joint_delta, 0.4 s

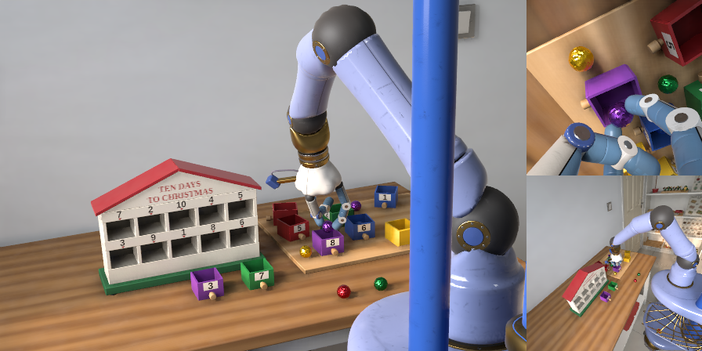R joints -48 34 -45 109 17 40 50, 522 51 73, 14 -19 -97, 59 -77 24, 30, tips 0 27 103, 18 10 149, -18 9 149. Torso joints 475. Base. Camera -856 625 683, 90 -29 -32, -32 -95 -5

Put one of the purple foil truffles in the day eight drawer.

R508503508499506497494498t500500500i498500499m502500500 B500500500
